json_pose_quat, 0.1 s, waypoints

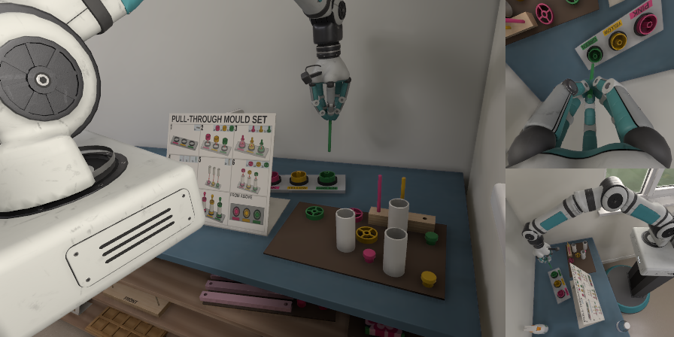R 740 89 227, 0 0 -100, 82 57 0, 3, tips 0 -8 147, 10 -2 147, 6 9 148, -6 8 147, -8 -2 150. Base. Camera -2 -375 495, 61 67 -42, 68 -72 -13
{"arm": {"position": [0.740, 0.089, 0.227], "rotation": [0.000, 0.466, 0.885, -0.002], "gripper": 0.003, "thumb": [0.000, -0.008, 0.147], "index": [0.010, -0.002, 0.147], "middle": [0.006, 0.009, 0.148], "ring": [-0.006, 0.008, 0.147], "little": [-0.008, -0.002, 0.150]}, "base": [0.000, 0.000, 0.000]}

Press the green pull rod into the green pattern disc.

{"arm": {"position": [0.739, 0.105, 0.210], "rotation": [-0.001, 0.466, 0.885, 0.001], "gripper": 0.000, "thumb": [0.000, 0.003, 0.141], "index": [-0.005, 0.002, 0.138], "middle": [-0.003, -0.004, 0.138], "ring": [0.003, -0.004, 0.138], "little": [0.011, 0.001, 0.140]}}
